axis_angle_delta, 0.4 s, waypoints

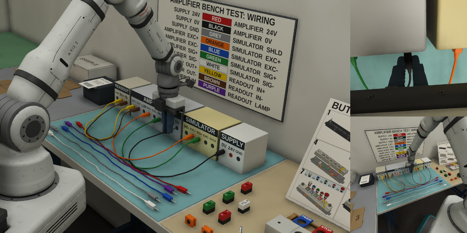R 580 -171 57, 1 -1 -100, -46 -89 1, 11. Base. Camera -719 -658 700, 86 31 -40, 35 -94 4

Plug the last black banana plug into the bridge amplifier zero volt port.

position: 1.5 -0.8 0.0; gripper: 0.0
